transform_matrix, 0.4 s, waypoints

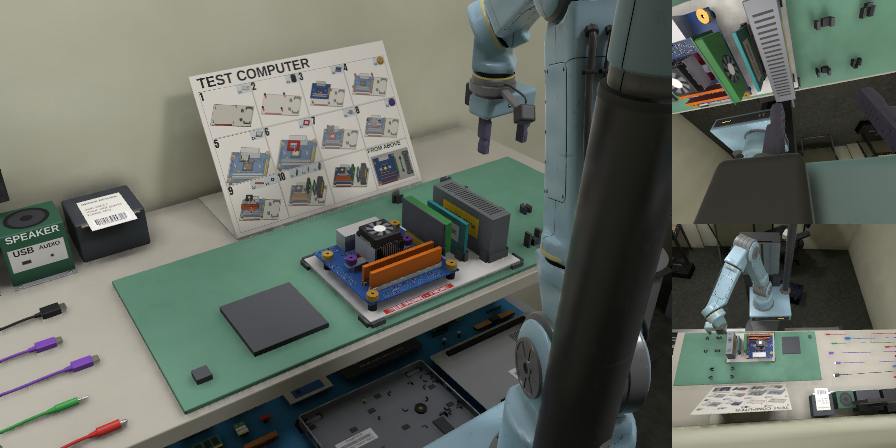R 434 -217 197, 1 0 -100, -3 -100 0, 72. Base. Camera -258 515 625, 73 -47 -50, -55 -84 -2
matrix: 0.999 -0.032 0.007 0.434 -0.032 -0.999 -0.004 -0.217 0.007 0.004 -1.000 0.197; gripper: 0.072
base: 0.000 0.000 0.000

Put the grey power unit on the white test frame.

matrix: 1.000 -0.031 0.003 0.429 -0.031 -1.000 -0.004 -0.226 0.003 0.004 -1.000 0.224
